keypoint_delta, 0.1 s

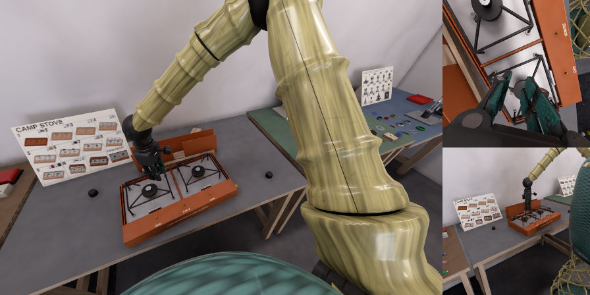R -268 533 423, -1 100 0, -20 0 -98, 28. Base. Head -18 43. Camera 693, 0 68 74, 100 0 0

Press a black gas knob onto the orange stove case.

R560497512503501508501501494 B500500500
